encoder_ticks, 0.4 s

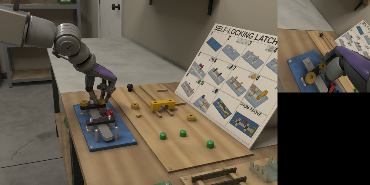R joints -63 74 80 23 -43 -39, 279 595 45, 0 0 -100, 1 100 0, 16, tips 12 32 121, 24 63 122, 5 65 122, -8 29 64, -17 31 56. Torso joints 705. Base. Camera 920 86 376, -64 68 -35, 72 69 3
1330,2893,80,2314,1564,1607,16,12,32,121,24,63,122,5,65,122,-8,29,64,-17,31,56,705,0,0,2048

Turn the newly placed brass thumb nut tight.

1323,2894,80,2284,1575,1650,2,19,46,116,22,58,120,5,57,119,-8,28,63,-17,31,57,705,0,0,2048
